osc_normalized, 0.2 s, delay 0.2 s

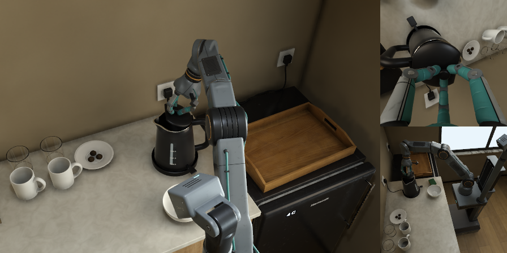R 638 -83 261, 11 34 -93, 66 67 33, 15, tips 0 -15 144, 14 8 145, -13 8 145. Camera -359 382 1267, 63 -33 -70, -44 -90 3

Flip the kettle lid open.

[-0.017, -0.049, 0.036, 0.197, -0.066, 0.001, 1.00, 0.000, -0.007, 0.006, -0.002, -0.006, -0.001, 0.000, 0.000, 0.000]
